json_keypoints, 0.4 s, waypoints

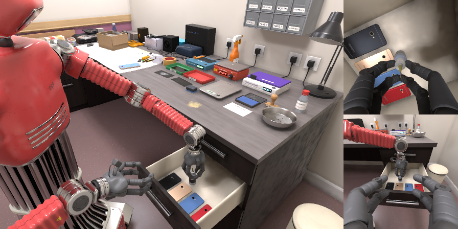R 456 -58 305, 59 73 -35, 77 -63 0, 54, tips 18 -35 147, 18 35 147, -18 35 146, -18 -35 146. L 641 161 95, 4 3 -100, 93 36 5, 17, tips 18 15 146, 18 -18 146, -18 -7 146, -18 3 146. Camera 618 -568 874, -10 85 -52, 99 12 0
{"right": {"points": [385.2, -145.0, 346.5, 427.4, -34.2, 304.8, 485.0, -81.3, 304.6], "thumb": [18.5, -35.3, 146.7], "index": [18.4, 35.0, 146.7], "middle": [-18.4, 34.5, 146.5], "ring": [-18.4, -35.3, 146.2]}, "left": {"points": [635.4, 157.1, 215.0, 657.8, 167.7, 96.1, 623.2, 154.4, 94.2], "thumb": [18.3, 15.0, 146.1], "index": [18.4, -18.1, 146.0], "middle": [-18.4, -6.9, 145.9], "ring": [-18.4, 3.3, 146.4]}}

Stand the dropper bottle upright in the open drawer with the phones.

{"right": {"points": [385.1, -145.0, 346.4, 427.4, -34.3, 304.7, 485.0, -81.3, 304.5], "thumb": [18.5, -35.5, 146.3], "index": [18.4, 35.6, 146.3], "middle": [-18.4, 34.9, 146.5], "ring": [-18.4, -35.3, 146.7]}, "left": {"points": [635.4, 157.1, 207.7, 650.8, 164.9, 88.5, 630.3, 157.0, 87.4], "thumb": [18.3, 1.0, 140.0], "index": [21.4, 1.9, 137.9], "middle": [-18.4, 12.6, 135.6], "ring": [-18.4, -17.1, 135.1]}}
